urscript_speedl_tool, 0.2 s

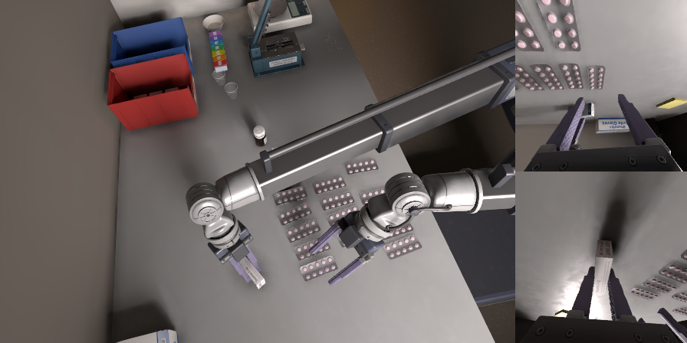R -104 766 181, 25 92 -31, 77 1 64, 21. L 60 731 184, -57 77 -29, 45 0 -89, 64. Camera 790, -10 86 50, 99 12 0

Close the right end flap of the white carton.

speedl(in_tool([0.000, 0.000, 0.000, 0.00, 0.00, 0.00]), a=5) # right
rq_move(75) # right
speedl(in_tool([0.000, 0.000, 0.000, 0.00, 0.00, 0.00]), a=5) # left
rq_move(51) # left
